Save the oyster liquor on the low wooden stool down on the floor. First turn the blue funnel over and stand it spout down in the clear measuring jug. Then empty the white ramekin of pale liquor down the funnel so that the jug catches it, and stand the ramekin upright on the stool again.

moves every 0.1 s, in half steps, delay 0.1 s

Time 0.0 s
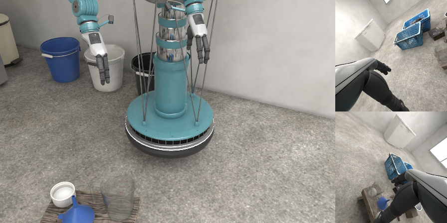C536 R445631487500600500537500407096t515488623i521606624m504606625e401546561 L527622509500600500463500593096t515512623i521394624m504394625e569575585

hold
R500504500 L500504500
R500512500e500510500 L500512500e500512500
R500522500e502520498 L500522500e500524500
R500534500e502530498 L500534500e502536498
R500542500e504536497 L500542500e502542498
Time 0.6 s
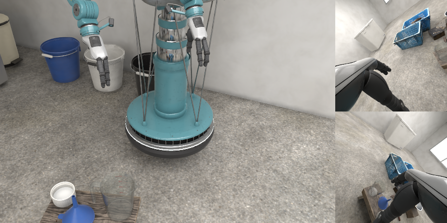C536 R445637487500600500537500407096t515488623i521606624m504606625e401550560 L527628509500600500463500593096t515512623i521394624m504394625e569579585

R498552502e505542497 L500552500e502544498
R500554500e507542496 L500554500e502544498
R500552500502500500500e507542495 L498552502502500502500e502542498
R500542500e505536497 L498546502e502542498
R500540500e504534497 L499546504504500501500e500542498
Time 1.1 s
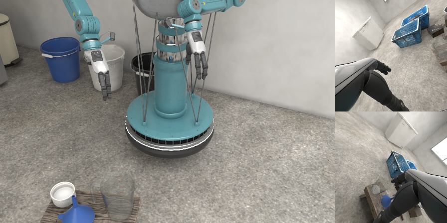C536 R445649488500600501537501407096t515488623i521606624m504606625e403560560 L526640509499600501463499593096t515512623i521394624m504394625e570591584

R500542500e504536497 L499550504504500501500e500542498
R500540500e504534497 L499550504504500501500e500542498
R500542500e505534497 L497552507504500501500e502542498
R500540502e505534497 L497550507505500503500e502542498
R500542500e505536497 L497550507505500503500e502542498
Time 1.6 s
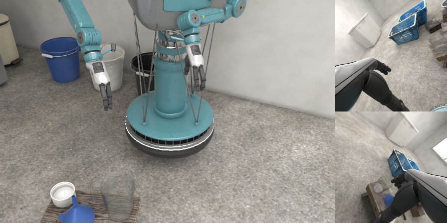C536 R445660488500600501537501407096t515488623i521606624m504606625e404569559 L526654511498600505463494593096t515512623i521394624m504394625e570602584

R500542500e505536497 L497552507507500503500e500542498
R500544500e505536497 L497552507506500501500e500542498
R500542500e505534497 L497550507506500501500e502542498
R500542500e505534497 L497550507505500503500e502542498
R500540500e505534497 L497552507505500503500e502542498
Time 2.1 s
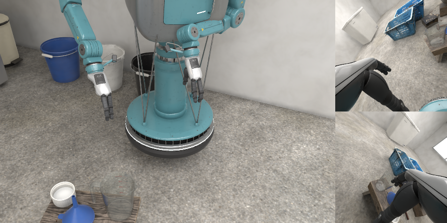C536 R445671488500600501537501407096t515488623i521606624m504606625e405579558 L525667513496599511463489592096t515512623i521394624m504394625e570613583

R500542500e507534496 L498552509507500503500e502542498
R500542500e507534495 L498552509506500501500e500540498
R500540498e507532495 L497548507504500501500e500540498
R502532498498500500500e505528497 L497538507504500501500e502540498
R502520500e504518499 L497524505e502532500
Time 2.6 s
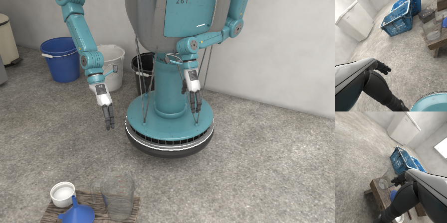C536 R445682487500600500537500407096t515488623i521606624m504606625e407587557 L524680515494599516464483592096t515512623i521394624m504394625e570624583

R500508500 L498512502502500502500
hold
L500500500500500500500
hold
L500502500
hold
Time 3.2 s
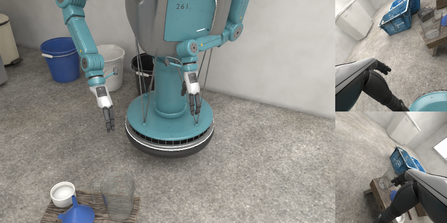C536 R445683487500600500537500407096t515488623i521606624m504606625e407588557 L524681515494598516464483592096t515512623i521394624m504394625e570625583

R498502492t500505501i500495501m500495500 L502500498498500502500t500496501i500505501m500505500
R494502479t500510501i500490501m500489500 L506496491496498509500t500490501i500510501m500511500
R487502466t500511501i500488501m500488500 L508492480491496516500t500489501i500512501m500512500
R482502451500498500500t500513500i500488500m500488500 L513488473486496523500t500487500i500512500m500512500
R480504439t500512500i500489500m500488500 L514486467483494528500t500488500i500511500m500512500
R476504431t500512500i500489500m500488500 L517486462482494530500t500488500i500511500m500512500
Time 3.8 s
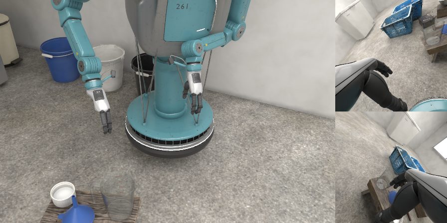C536 R441683477500600500538500407070t515504624i521589626m504590625e403589546 L526678510478597506463486592070t515496624i521411626m504410625e577625584

R475504427500498500500t500513500i500489500m500488500 L517484460482494530500t500487500i500511500m500512500
R475504425t500512500i500489500m500488500 L519484460482494532500t500497500i500501500m500501500
R475504427t500507500i500496500m500498500 L517484460480492533500t500488499i500507499m500503499e545494501
R475504427500498500500t500498500i500499500m500499500 L517484462480492533500t500499500i500504500m500504500e541494500
R475504425t500502500i500498500m500497500 L517486462480494533500t500497500m500505500
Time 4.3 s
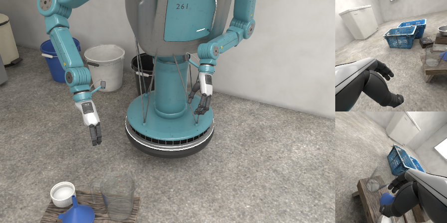C536 R436684460500600500539500408044t515518624i521577626m504578625e398588526 L529674499454588489461491592048t515483624i521421625m504419625e588624585

R475504425t500508499i500493499m500495499 L517486460482494532500t500499500i500501500m500500501
R475504427500498500500t500501500i500498500m500499500 L515486460482494532500t501487498i500508499m500503499
R475504427t500505499i500496499m500498499 L515486460480494531500t500499500i500501500m500502500
R476502429t500498500i500502500m500500501 L515488462482494530500i500499500m500502500
R480502439i500501500m500499500 L514488467483494528500t499506501
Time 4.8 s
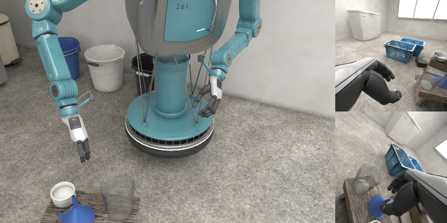C536 R429685438500600500540500408036t515522624i521572625m504574625e398584504 L533669487431566471458496591039t515479624i521426625m504424625e593623585

R483504446500498500500 L513490471484494524500
R484504452 L509492474486494521500
R483502456 L507492474488496521500t500501500
R486502462 L509492474488496521500
R487502466 L511492471488496523500
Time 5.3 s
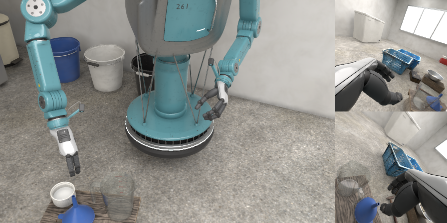C536 R425686427500600500541500409039t515520624i521574625m504574625e403579487 L535666481421548462455498589043t515482624i521424625m504424625e592624583

R490502469500498502500 L511490465485494525500
R491502475 L513488461482492530500
L513488461482492532500
L513486461482494530500
L511488463481494528500
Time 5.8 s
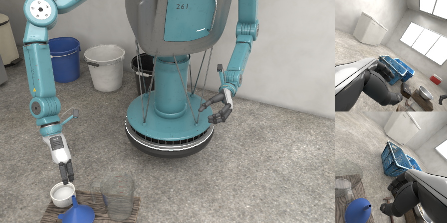C536 R423686421500600500542500409039t515520624i521574625m504574625e406578480 L538662471415521452451499587043t515482624i521424625m504424625e588626576

L510490467485494525500
L507492476489496518500
L505494485492498512500
hold
L500500498500500502500
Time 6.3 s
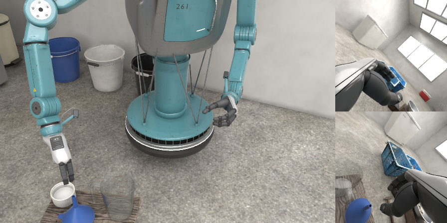C536 R423686421500600500542500409039t515520624i521574625m504574625e406578481 L540659464415500448448501585043t515482624i521424625m504424625e585627569

hold
hold
L500502500
R500510500e499512504 L500512500e498510500
R500528500e497530505 L498528500e505524497
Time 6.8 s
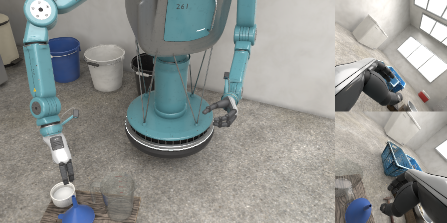C536 R423688421500600500542500409039t515520624i521574625m504574625e406579481 L540661464415500448448500585043t515482624i521424625m504424625e585627569

R500546502e496544501 L498544500e513538495
R500554502e498552498 L500554500502500500500e516544491
R498554500500500500500e500554498 L502556500e514544489
R498548498e498548500 L500548500e513542491
R500542498e496544501 L500542500e513542493
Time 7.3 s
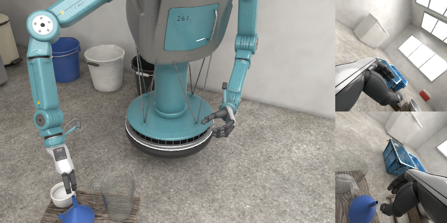C536 R423700421500600501542501409039t515520624i521574625m504574625e406592481 L540673464415501448448499585043t515482624i521424625m504424625e588638566

R500538498e494540501 L500538500498500500500e513542495
R500534498e492536502 L502534500e516542497
R500520498e491524504 L502518498e516534501
R502504498498500498500e493510504 Le512516500
hold
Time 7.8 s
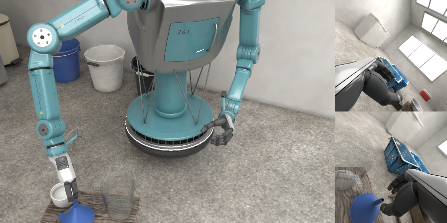C536 R423707421500600500542500409039t515520624i521574625m504574625e404600481 L540680464415500448448499585043t515482624i521424625m504424625e592647566

hold
L500502500500500500500
hold
Rt500502500i500498500m500498500
R500514502t500504500i500496500m500496500
R500526502i500496500m500496500
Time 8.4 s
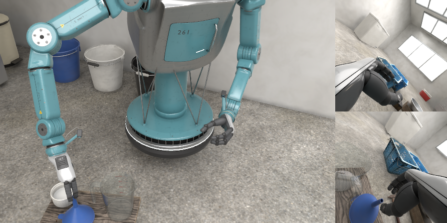C536 R423707421500600500542500409036t515521624i521572625m504572625e404600481 L540680464415500448448500585043t515482624i521424625m504424625e592647566

R500534502t500504500i500496500m500495500
R500536500t500503500i500496500m500496500
R498536500t500503500i500496500m500496500
R498530500t500503500i500496500m500496500
R500516500t500503500i500496500m500496500
